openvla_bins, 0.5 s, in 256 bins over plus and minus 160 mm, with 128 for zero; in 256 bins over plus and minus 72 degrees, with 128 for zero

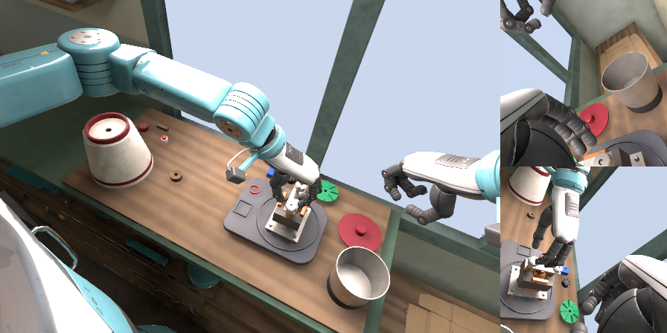R 242 63 470, -6 64 77, -48 -69 54, 5, tips 18 33 106, 18 61 108, 6 43 74. L 82 63 586, -4 65 76, -100 -8 1, 26, tips 15 -27 124, 23 -67 125, 7 -68 125. Base. Camera 657, 7 -64 -76

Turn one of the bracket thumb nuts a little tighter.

145 132 107 127 138 140 13 128 128 128 128 128 128 128 128 128 129 129 129 128 128 128 69 128 128 128 128 128 128 128 128 128 128 128 128
